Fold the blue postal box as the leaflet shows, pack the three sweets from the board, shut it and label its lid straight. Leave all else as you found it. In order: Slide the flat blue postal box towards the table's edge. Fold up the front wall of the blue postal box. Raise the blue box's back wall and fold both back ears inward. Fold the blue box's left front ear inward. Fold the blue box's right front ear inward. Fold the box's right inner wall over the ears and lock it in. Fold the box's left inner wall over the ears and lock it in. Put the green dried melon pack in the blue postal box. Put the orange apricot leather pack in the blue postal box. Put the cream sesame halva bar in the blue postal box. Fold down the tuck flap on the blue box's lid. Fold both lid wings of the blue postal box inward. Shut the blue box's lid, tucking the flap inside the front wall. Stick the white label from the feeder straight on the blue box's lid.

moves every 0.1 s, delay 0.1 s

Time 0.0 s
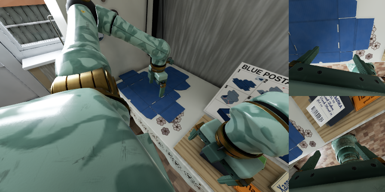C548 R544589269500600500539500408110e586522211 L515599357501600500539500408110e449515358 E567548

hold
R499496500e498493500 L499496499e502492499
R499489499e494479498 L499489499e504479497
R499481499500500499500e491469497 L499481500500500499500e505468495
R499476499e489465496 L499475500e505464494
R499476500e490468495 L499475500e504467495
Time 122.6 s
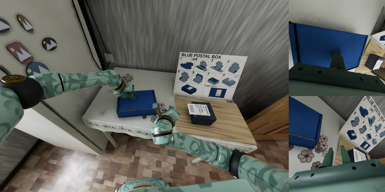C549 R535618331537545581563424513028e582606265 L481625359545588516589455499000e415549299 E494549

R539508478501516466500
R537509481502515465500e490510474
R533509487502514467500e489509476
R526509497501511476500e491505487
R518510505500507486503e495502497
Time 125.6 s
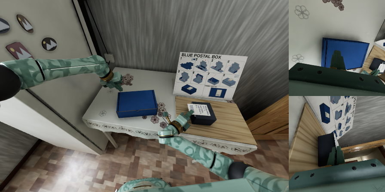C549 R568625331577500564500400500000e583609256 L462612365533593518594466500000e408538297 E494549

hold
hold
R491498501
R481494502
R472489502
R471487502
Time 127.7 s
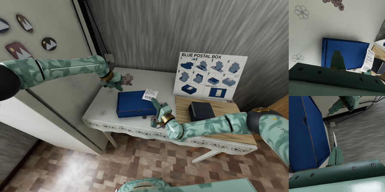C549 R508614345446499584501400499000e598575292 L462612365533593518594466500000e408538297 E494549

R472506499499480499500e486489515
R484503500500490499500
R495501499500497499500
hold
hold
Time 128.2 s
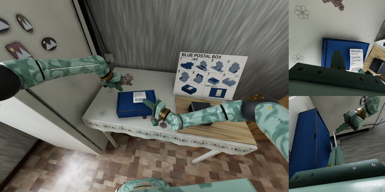C549 R497616345423500564499400500000e594569298 L462612365533593518594466500000e408538297 E494549

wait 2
R501499500
R500498500
hold
R500499499
hold
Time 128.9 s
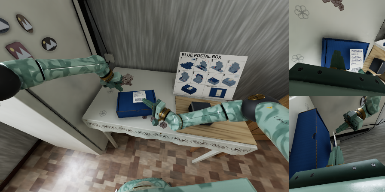C549 R497615345423501564499400500000e594569299 L462612365533593518594466500000e408538297 E494549

hold
R499506499500499501500 L523503499500499500500
R499513498 L545508498
R500516498500499500500 L552511498500499501500
R499514498 L547513499e537506509
R498508498 L535516500501499500500e531509506
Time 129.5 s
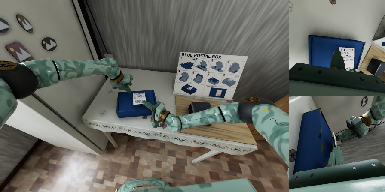C549 R497620345423500563500400500000e592572298 L477616365532593518594467502000e418540301 E494549

L522519500e521513502
R500500499 L511518500
L504514500
L500507500
R500498500500499500510
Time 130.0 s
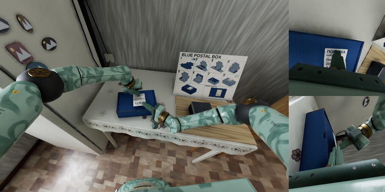C549 R497623344423500563500400500000e591573298 L489624365532593519594467502000e430546302 E494549

R500496500 L499504500
R500493500500500500514
R500494499
hold
hold
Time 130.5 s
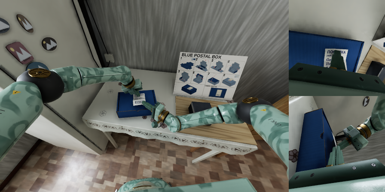C549 R496621345422501563499400501000e592572298 L489624365532593519594467502000e430546302 E494549

R502500498
R508500494
R516499488
R520499485e517495493
R522497485501500500523e518492492 L500503500
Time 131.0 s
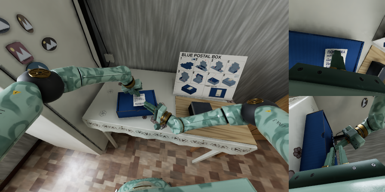C549 R500620342422501563500400500014e595572296 L489624365532593519594467502000e430546303 E494549

R533485491e529482488 L499496500
R546472498500499500540e540470483 L500488498
R551467500500499501523e543465477 L501487483
R548468499e540471470 L502492469
R529479499e525484477 L501501476
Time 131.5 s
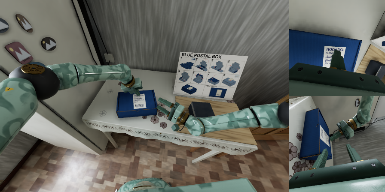C549 R520611337422500563500400500060e613560288 L489621362532593519594467502000e427542302 E494549

R509493500500500500500 L500509491
L500513500
L500512501
L500505500
L500503499
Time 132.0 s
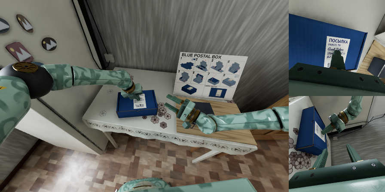C549 R528606337422500563500400500060e619556282 L489625357532593519594467502000e425542302 E494549

L500495499
L501487496
L502486482
L503493468e491477498
L502502476e496487499
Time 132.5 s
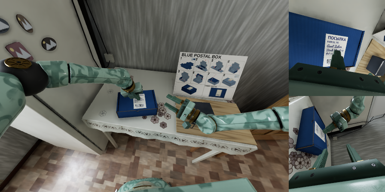C549 R528606337422500563500400500060e619556282 L490621353532593519594467502000e423537302 E494549

L500509491e500501500
L500512499e503508501
L500511501
L500506500
hold
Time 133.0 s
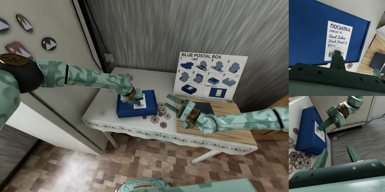C549 R528605337422500563500400500060e619556282 L490625347532593519594467502000e422536302 E494549

hold
hold
hold
L499490500
L498477499500500500517
L490467492
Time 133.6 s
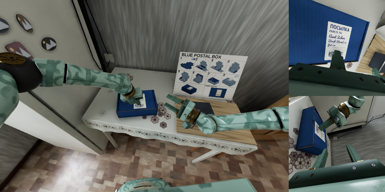C549 R528606337422500563500400500060e619556282 L490622347532593519594467502000e422535301 E494549

L479465485500500500519
R500499499 L465472483
L454482484499500500514e458481480
L449486484
L448487483500500500515
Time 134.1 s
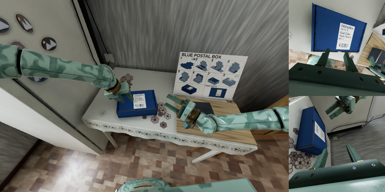C549 R528605337422500563500400500060e619556282 L473607340532593519594467503045e406522295 E494549

L449487483e450503466
L452488484
L470493490
L490498497
hold
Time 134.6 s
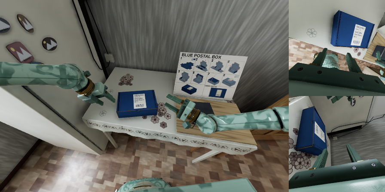C549 R528605337422500563500400500060e620556282 L452602333533592520594466502060e384522280 E494549

hold
hold
hold
hold
hold
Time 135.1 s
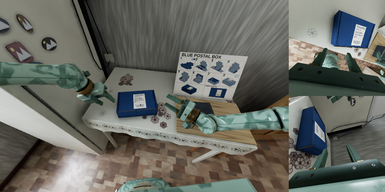C549 R528605337422500563500400500060e619556282 L451602333532593519594467503060e384522279 E494549

hold
hold
hold
hold
hold
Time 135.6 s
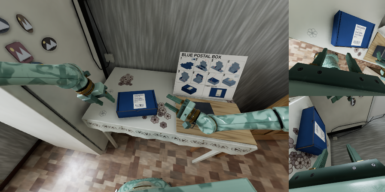C549 R528605337422500563500400500060e619556282 L451602333532593519594467503060e384522279 E494549

done
